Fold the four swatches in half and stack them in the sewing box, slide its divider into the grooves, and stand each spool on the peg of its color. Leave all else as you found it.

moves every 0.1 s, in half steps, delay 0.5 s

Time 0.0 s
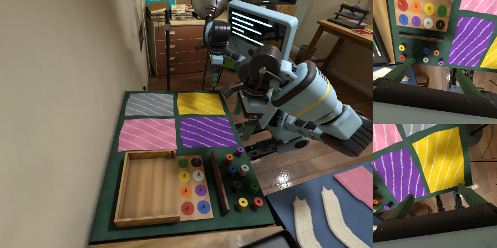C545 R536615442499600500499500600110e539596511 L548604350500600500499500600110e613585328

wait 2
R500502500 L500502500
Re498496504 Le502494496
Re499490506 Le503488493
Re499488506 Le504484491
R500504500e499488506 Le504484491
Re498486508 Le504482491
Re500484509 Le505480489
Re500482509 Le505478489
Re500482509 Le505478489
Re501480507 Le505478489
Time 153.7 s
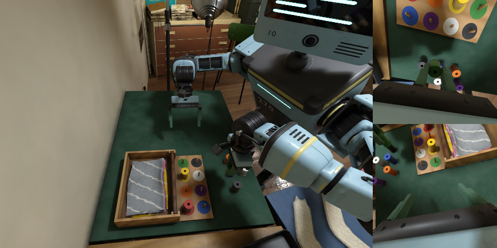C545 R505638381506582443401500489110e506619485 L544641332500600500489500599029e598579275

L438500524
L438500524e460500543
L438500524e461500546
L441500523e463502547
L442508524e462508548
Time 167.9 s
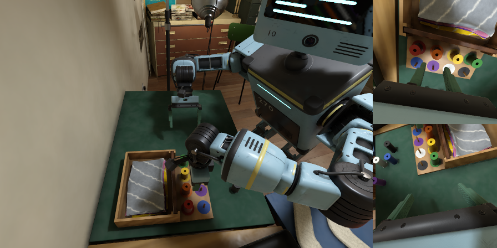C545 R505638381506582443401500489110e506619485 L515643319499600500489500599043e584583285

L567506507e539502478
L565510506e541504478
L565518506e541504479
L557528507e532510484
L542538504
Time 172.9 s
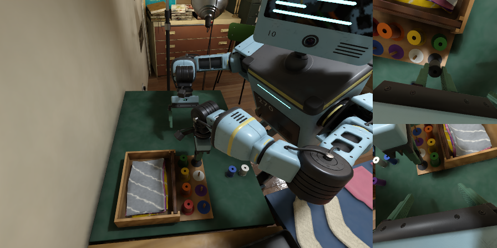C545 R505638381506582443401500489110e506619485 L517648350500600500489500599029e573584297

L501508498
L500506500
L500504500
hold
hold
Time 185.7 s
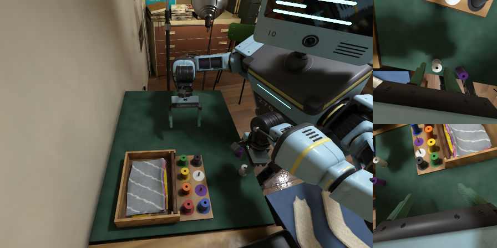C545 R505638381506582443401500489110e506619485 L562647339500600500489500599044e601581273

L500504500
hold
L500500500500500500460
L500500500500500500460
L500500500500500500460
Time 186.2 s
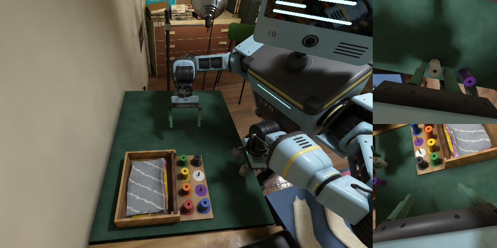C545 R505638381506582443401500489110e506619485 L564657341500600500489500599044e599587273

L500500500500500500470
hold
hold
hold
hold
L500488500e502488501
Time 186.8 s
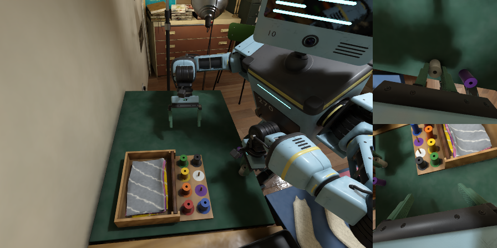C545 R505638381506582443401500489110e506619485 L564658341500600500489500599029e599588273

L500474500e501476503
L500460500
L498454499
L487448499
L475452497
L452464493
L436476490
L429488491
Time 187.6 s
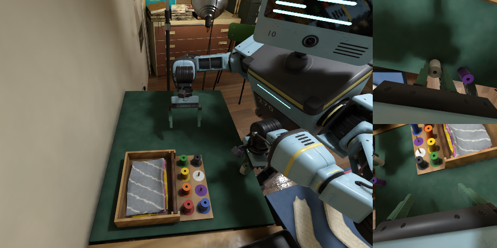C545 R505638381506582443401500489110e506619485 L564651341500600500489500599029e600582274

L431496492e468498520
L431500492e471494520
L429500491
L430500489
L430500489
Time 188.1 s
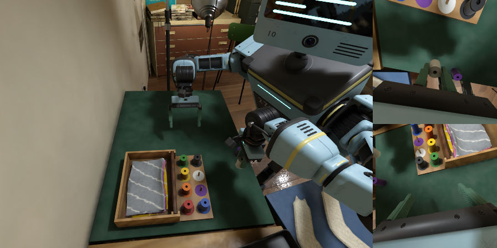C545 R505638381506582443401500489110e506619485 L555642339500600500489500599029e597579276

L427504490
L429508491
L442516492
L461522495
L481526498
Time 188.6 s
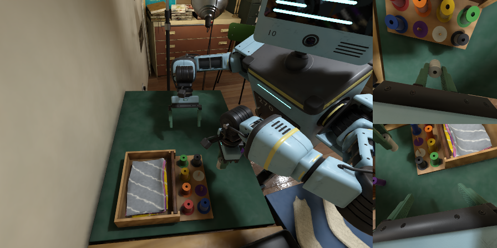C545 R505638381506582443401500489110e506619485 L536641337501600500489500599029e589579281

L494524499e496504503
L500516500
hold
hold
hold
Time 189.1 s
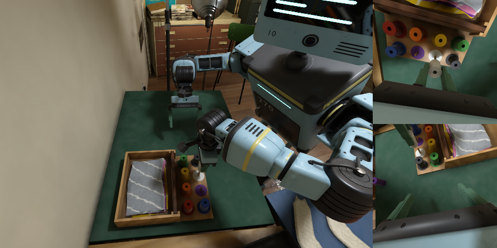C545 R505638381506582443401500489110e506619485 L520645335501600500489500599029e580583288

hold
L500502500
L500504500
L500506500
L500506500
L500506500
L500506500
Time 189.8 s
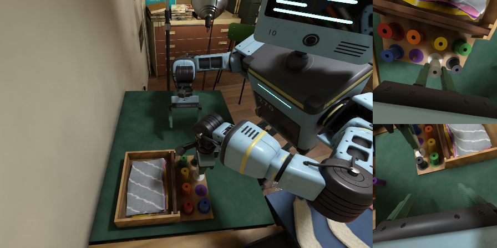C545 R505638381506582443401500489110e506618485 L519648335500600500489500599029e580584288

L500506500
L500506500
L500506500
hold
L500502500
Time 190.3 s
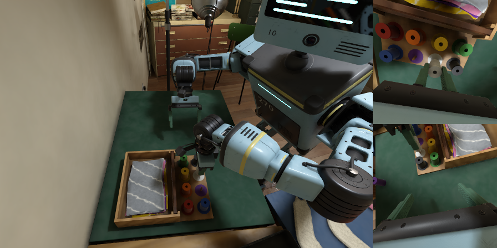C545 R505638381506582443401500489110e506618485 L519649335500600500489500599029e580584288

hold
hold
L500506500
L500514500
L500516500
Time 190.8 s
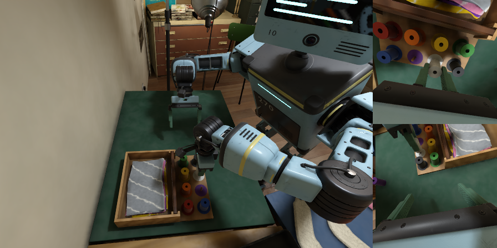C545 R505638381506582443401500489110e506618485 L519651335500600500489500599029e580585288

L500516500
L499514502
L499510502
L500506500
L501504498
hold
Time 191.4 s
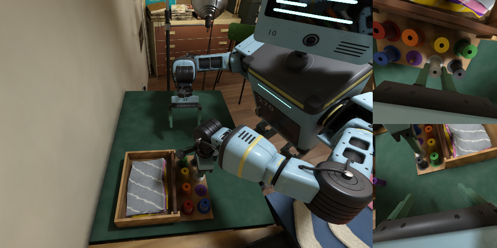C545 R505638381506582443401500489110e506618485 L519654335500600500489500599029e579587288

hold
hold
L500500500500500500514
L500500500500500500509
hold
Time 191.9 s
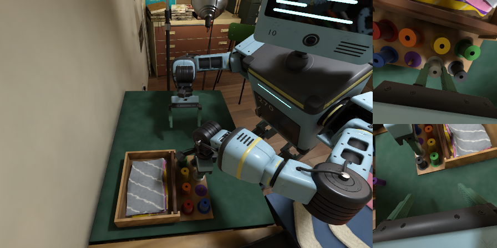C545 R505638381506582443401500489110e506618485 L519656335500600500489500599029e579588288

hold
L500496500500500500506
L500492500
L500486500
L500480500
L500470500
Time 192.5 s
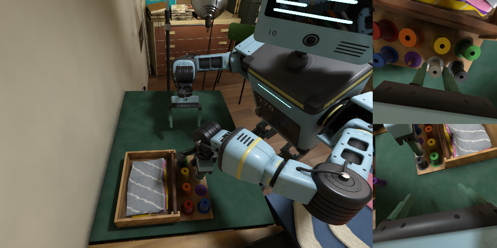C545 R505638381506582443401500489110e506618485 L519656335500600500489500599038e579588288

L502460501
L514458509
Re499500502 L534460522e511470494
L553470534e515472492
L562484538e516480490
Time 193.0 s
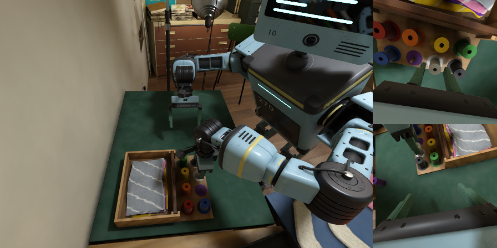C545 R505638381506582443401500489110e506618485 L519652335500600500489500599044e580587288

L564496539
L564500539
L563500540
L565502541
L565504541e497492505
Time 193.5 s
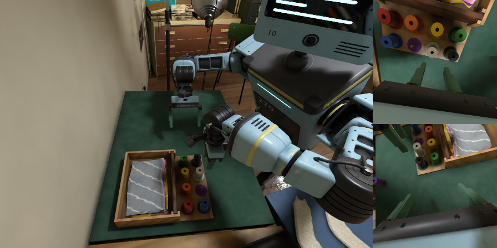C545 R505638381506582443401500489110e506618485 L529642341499600500489500599044e583580286

L563506540e497488505
L562508538
L562510538
L557516538
L551532533
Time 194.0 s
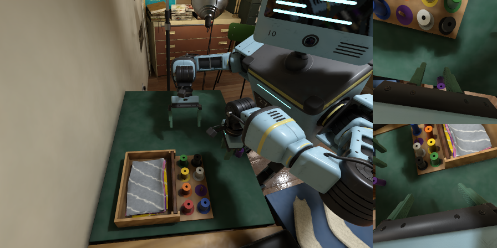C545 R505638381506582443401500489110e506618485 L545642351500600500489500599044e584579285

L536544521
L517548510
L505544504
L500534500
L500524500
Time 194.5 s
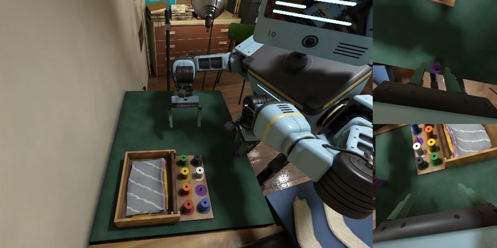C545 R505638381506582443401500489110e506619485 L561646361500600500489500599044e582577288

Le498498504
hold
hold
L500502500500500500460
L498498499500500500460
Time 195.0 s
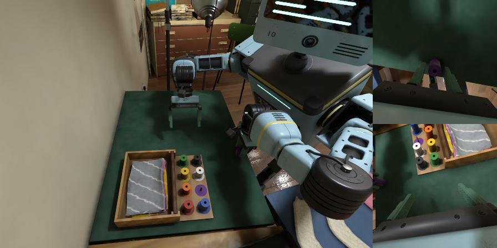C545 R505638381506582443401500489110e506619485 L564657363500600500489500599044e578584290

L500498500500500500460
L500500500
hold
hold
hold
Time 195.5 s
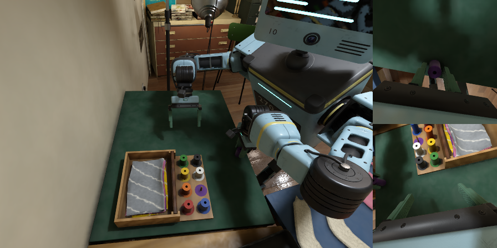C545 R505638380506582443401500489110e506618485 L564658364500600500489500599033e578584290

hold
L500490500
L500480500
L500470500
L500464500
L501460498
L495458496
L482458483
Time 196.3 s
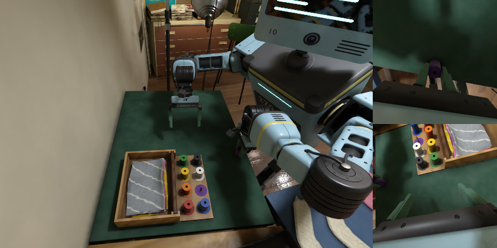C545 R505638381506582443401500489110e506618485 L564657364500600500489500599029e578583290

L469462468
L460474459
L456488457e521496483
L456496457e518500486
L456498457e516506485
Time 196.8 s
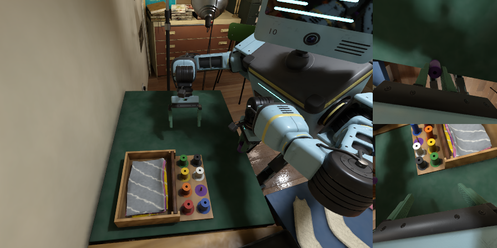C545 R505638381506582443401500489110e506618485 L564647363500600500489500599029e580578289

L457500455e515504487
L455500455e511506490
L454498456e508506493
L454500456
L455500455
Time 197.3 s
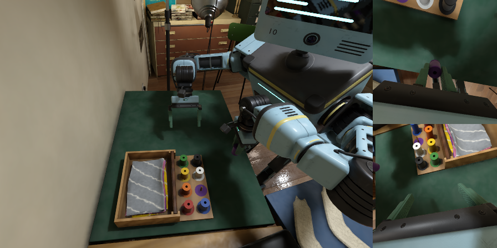C545 R505638381506582443401500489110e506618485 L553641353500600500489500599029e587576284

L455500455
L455500455
L455500455
L454500456
L456500457e493500506
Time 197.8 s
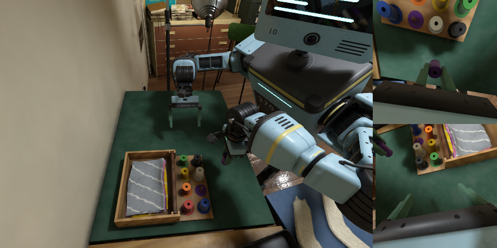C545 R505638381506582443401500489110e506618485 L541641341500600500489500599029e589578281

L456508457e490502507
L460514459e491510505
L472520471e491510505
L484524486e497512501
L493520497
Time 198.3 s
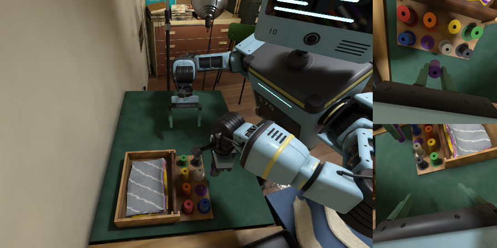C545 R505638381506582443401500489110e506618485 L528641327500600500489500599029e589580281

L498518499
L502512501
hold
L500500500
hold
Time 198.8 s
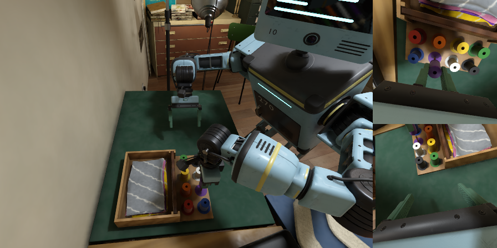C545 R505638381506582443401500489110e506618485 L520646320500600500489500599029e587583282

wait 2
L500500500
L498502499
L498504499
L500504500
L500506500
L500506500
L500506500
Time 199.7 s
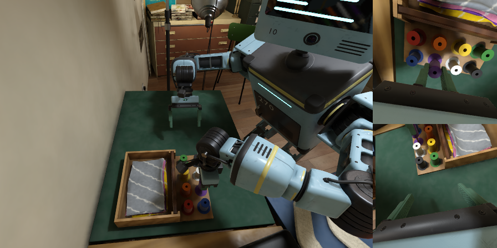C545 R505638381506582443401500489110e506618485 L520648320500600500489500599029e587584282

L500508500
L500508500
L500506500
hold
hold
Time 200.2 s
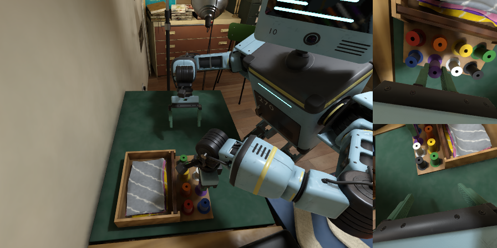C545 R505638381506582443401500489110e506618485 L520649320500600500489500599029e587585282

hold
L500508500
L500514500
L501518498
L500516500
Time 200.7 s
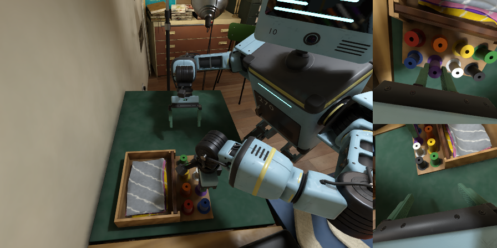C545 R505638381506582443401500489110e506618485 L520651320500600500489500599029e587586282

L500512500
L500508500
L500506500
L500506500
hold
hold
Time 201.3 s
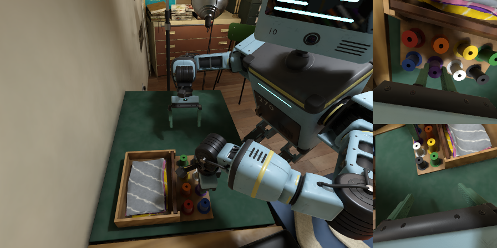C545 R505638381506582443401500489110e506618485 L520654319500600500489500599029e586587282

hold
L500500500500500500514
L500498500500500500509
hold
hold
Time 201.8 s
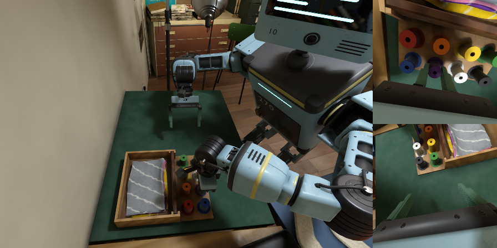C545 R505638381506582443401500489110e506618485 L520656319500600500489500599029e586588282

L500498500500500500506
L500494500
L500484500
L500472500
L500460500
L500452500e504472500
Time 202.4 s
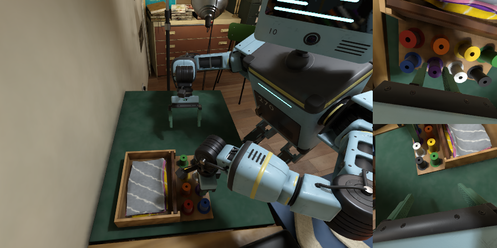C545 R505638381506582443401500489110e506618485 L520656319500600500489500599038e586588282

R502494510502500501500 L502448501499500502510e507470499
R503482526506500501500 L504450500500500504500e512472497
R506468543511500501500 L506444501500500509517
R510462553515500501500 L511440501499500513500
R510458558517500501500 L516434503497500516517
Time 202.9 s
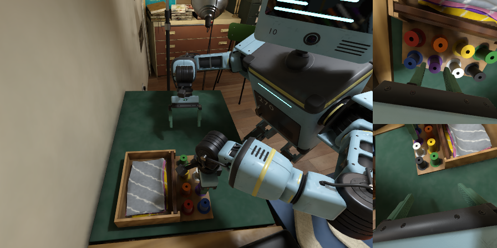C545 R505638381506582443401500489110e506618485 L520650319500600500489500599044e587586282

R510458558517500501500 L523434508498500519500
R508458559517500501500 L530436512499500522516e543466483
R509458557515498501500 L536440517498500523500
R508462553514498502500 L540446519497500521511
R506470543513500501500 L538456518497500516500
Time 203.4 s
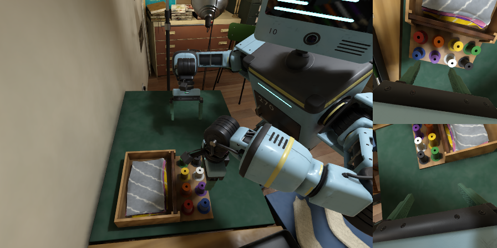C545 R506633389506586449401500489110e506613489 L522635320494600499489500599070e591578280

R504480529509500500500 L527472513499500511500
L512490508
hold
hold
R500500500 L500500500
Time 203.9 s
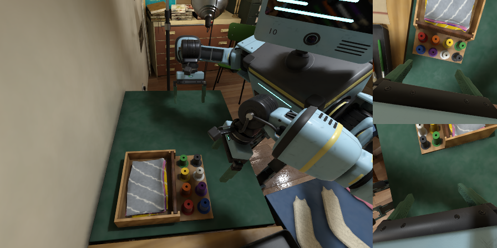C545 R508622404504592462401500489110e507604495 L530618323474596497489500599110e603570275

hold
hold
hold
hold
hold
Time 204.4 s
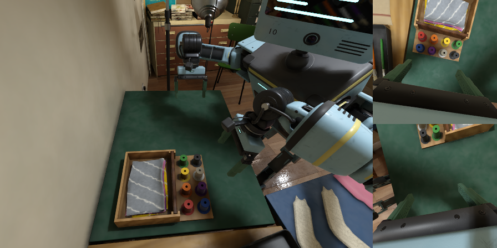C545 R509619408504594466401500489110e507602496 L533614325469595497489500599110e606569274

hold
hold
hold
hold
hold
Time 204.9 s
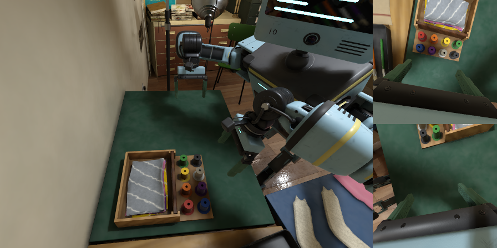C545 R509619408504594466401500489110e507602496 L533614325469595497489500599110e606569274

hold
hold
hold
hold
hold
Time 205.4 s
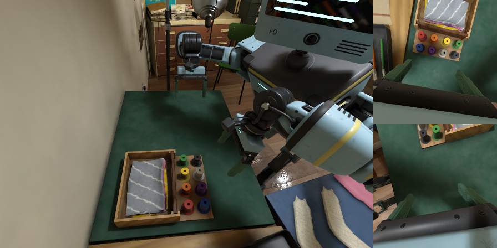C545 R509619408504594466401500489110e507602496 L533614325469595497489500599110e606569274

done
